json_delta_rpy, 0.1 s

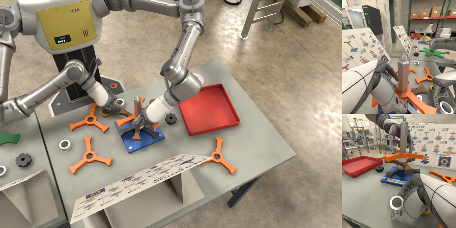R 485 74 18, 0 54 -84, 100 1 0, 22, tips 14 23 134, 18 73 135, 7 48 68, -11 47 60. L 649 107 127, -47 -27 -84, -50 86 0, 38, tips 13 -14 134, 16 -88 135, 6 -47 80, -11 -44 71. Base. Camera 1185 -100 997, -47 30 -83, 46 89 6

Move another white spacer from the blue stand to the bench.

{"right": {"grip": 0.06, "thumb": {"thumb_x": 1.0, "thumb_y": 0.0, "thumb_z": 0.0}}}
